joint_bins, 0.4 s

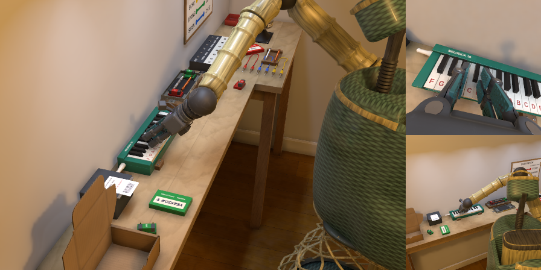R joints 129 -8 67 105 71 56 104, 626 366 74, 66 27 -70, 38 -92 0, 26. Torso joints 471. Camera -346 1344 973, 52 -66 -54, -78 -63 3

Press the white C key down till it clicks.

129 128 128 128 128 129 128 1 128
